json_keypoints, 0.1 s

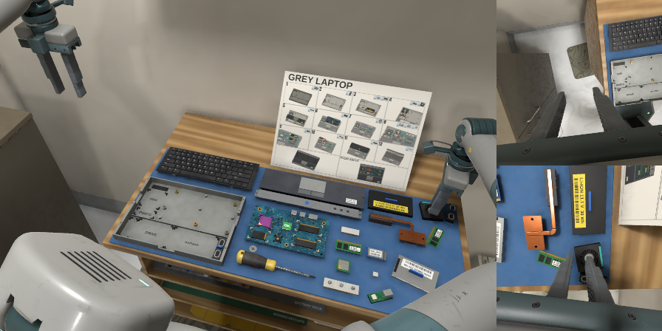R 619 -634 882, -1 1 -100, 93 -36 -1, 24. L 698 338 1155, 0 0 -100, -19 -98 1, 52. Base. Camera -56 -180 1696, 69 6 -72, 8 -100 0
{"right": {"points": [619.9, -635.6, 1002.4, 598.5, -626.3, 882.6, 639.3, -642.0, 882.1]}, "left": {"points": [698.6, 338.1, 1274.6, 691.5, 302.4, 1154.8, 705.0, 372.7, 1154.4]}, "base": [0.0, 0.0, 0.000]}

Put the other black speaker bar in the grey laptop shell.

{"right": {"points": [636.1, -691.0, 999.2, 615.7, -682.9, 879.2, 656.2, -699.3, 879.2]}, "left": {"points": [698.6, 338.4, 1274.5, 691.5, 302.6, 1154.7, 705.0, 372.8, 1154.3]}, "base": [0.0, 0.1, 0.000]}
